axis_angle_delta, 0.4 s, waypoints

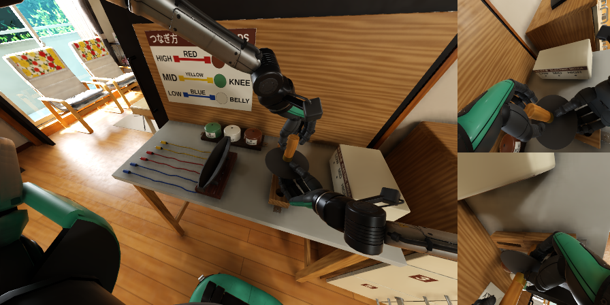R 471 -16 92, 76 64 3, 9 -6 -99, 12, tips 15 27 124, 21 53 126, 5 54 125, -12 48 122, -28 50 110. L 492 4 179, 2 0 -100, -72 69 -1, 43, tips 15 -18 125, 21 -75 125, 4 -75 125, -13 -76 122, -27 -78 110. Base. Camera 140 33 464, 64 30 -71, 38 -92 -5

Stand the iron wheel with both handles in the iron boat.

right position: 0.0 0.0 -0.1; rotation: -0.60 0.70 -0.39 0.1; gripper: 0.0; thumb: -0.1 2.4 -0.8; index: -0.1 -1.3 -0.5; middle: 0.0 0.0 0.0; ring: 0.1 -0.5 -0.2; little: 0.0 0.0 0.0
left position: -0.1 0.0 0.3; rotation: -0.01 0.00 1.00 35.2; gripper: 4.3; thumb: 0.0 0.0 0.0; index: 0.0 0.0 0.0; middle: 0.0 0.0 0.0; ring: 0.0 0.0 0.0; little: 0.0 0.0 0.0
base: 0.0 0.0 0.0
